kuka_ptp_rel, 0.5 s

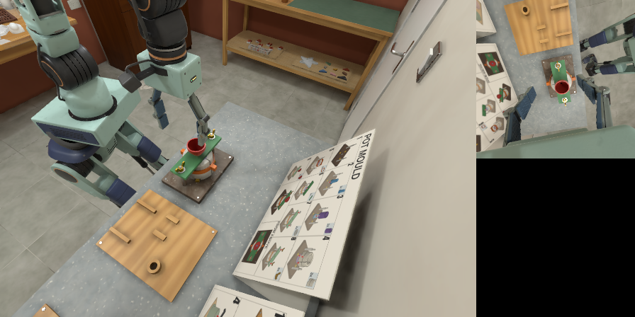R joints 20 7 0 103 0 70 84, 419 -148 1102, -1 0 -100, -97 26 1, 100. Torso joints 343. Base. Camera 602 -495 1482, -8 61 -79, 98 20 6

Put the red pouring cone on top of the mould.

END
